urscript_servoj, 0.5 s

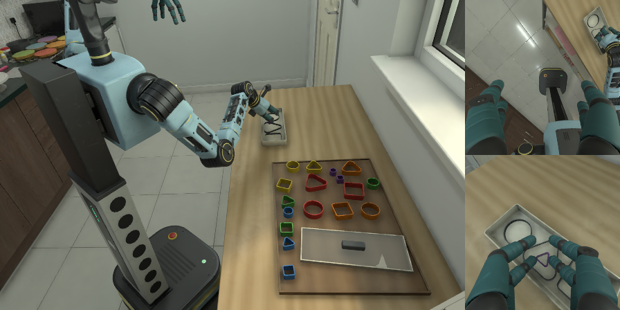R joints 22 12 -23 95 -3 -78 124, 607 -190 65, 63 -12 -77, -19 -98 0, 18, tips 19 -17 131, 19 17 131, -19 17 131, -19 -17 131. L joints 155 26 -129 80 -36 101 -52, 437 168 477, 0 0 -100, 0 -100 0, 112, tips 19 66 131, 19 -66 131, -19 -66 131, -19 66 131. Torso joints 685. Base. Camera -335 -932 775, 54 59 -60, 68 -73 -10
servoj([0.3871, 0.2016, -0.4014, 1.6599, -0.0520, -1.3554, 2.1726]) # right
rq_move(215) # right
set_thumb([0.019, -0.017, 0.131]) # right
set_index([0.019, 0.017, 0.131]) # right
set_middle([-0.019, 0.017, 0.131]) # right
set_ring([-0.019, -0.017, 0.131]) # right
servoj([2.7080, 0.4583, -2.2485, 1.3921, -0.6315, 1.7648, -0.9007]) # left
rq_move(0) # left
set_thumb([0.019, 0.066, 0.131]) # left
set_index([0.019, -0.066, 0.131]) # left
set_middle([-0.019, -0.066, 0.131]) # left
set_ring([-0.019, 0.066, 0.131]) # left
set_torso([0.685])
set_base([0.000, 0.000, 0.0000])

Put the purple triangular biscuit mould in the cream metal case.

servoj([0.3914, 0.1972, -0.4014, 1.6286, -0.0544, -1.3296, 2.1730]) # right
set_thumb([0.019, -0.017, 0.132]) # right
set_middle([-0.019, 0.014, 0.130]) # right
set_ring([-0.019, -0.016, 0.130]) # right
set_base([0.000, 0.000, 0.0007])
